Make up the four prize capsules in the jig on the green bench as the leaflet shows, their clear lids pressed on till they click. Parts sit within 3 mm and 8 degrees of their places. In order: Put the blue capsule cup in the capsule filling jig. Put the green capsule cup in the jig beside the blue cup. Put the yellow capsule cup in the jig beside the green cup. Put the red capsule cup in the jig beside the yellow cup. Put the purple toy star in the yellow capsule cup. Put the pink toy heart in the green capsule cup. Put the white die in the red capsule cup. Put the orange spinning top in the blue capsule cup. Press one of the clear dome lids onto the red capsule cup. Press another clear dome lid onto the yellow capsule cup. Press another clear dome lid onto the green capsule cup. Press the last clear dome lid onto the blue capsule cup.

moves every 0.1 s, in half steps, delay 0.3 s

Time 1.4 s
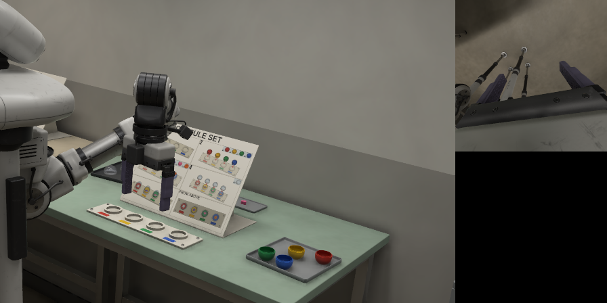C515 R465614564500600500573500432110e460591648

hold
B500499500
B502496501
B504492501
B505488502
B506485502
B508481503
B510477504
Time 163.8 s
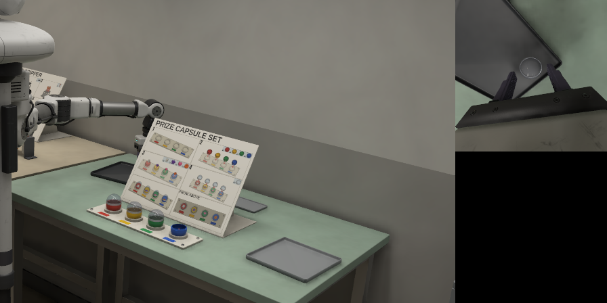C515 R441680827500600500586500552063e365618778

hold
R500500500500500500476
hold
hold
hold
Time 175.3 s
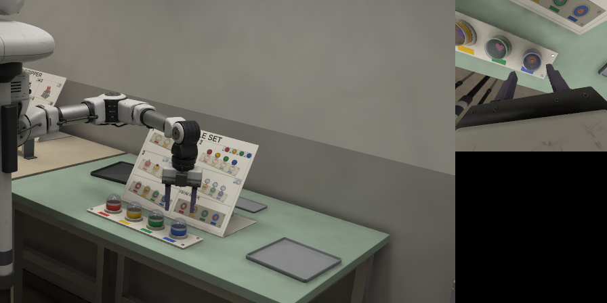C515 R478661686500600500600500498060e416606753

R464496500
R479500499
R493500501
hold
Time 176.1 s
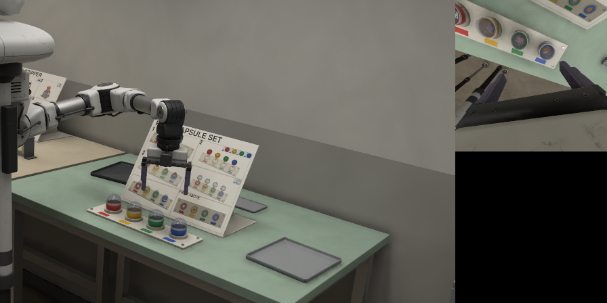C515 R466650686500600500600500498110e410601757

hold
hold
hold
hold
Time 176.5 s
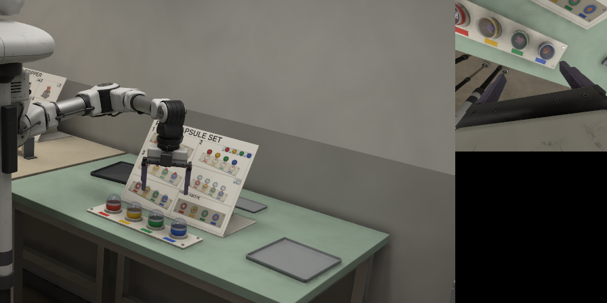C515 R466651686500600500600500498110e410601757

hold
hold
hold
hold
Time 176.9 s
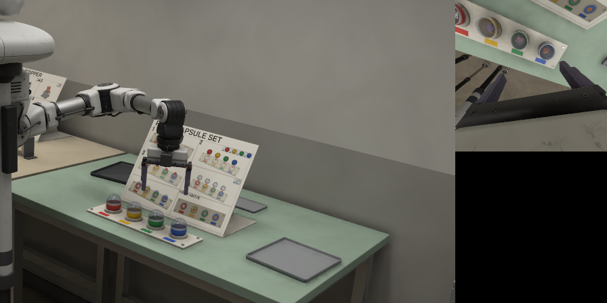C515 R466651686500600500600500498110e410601757

done
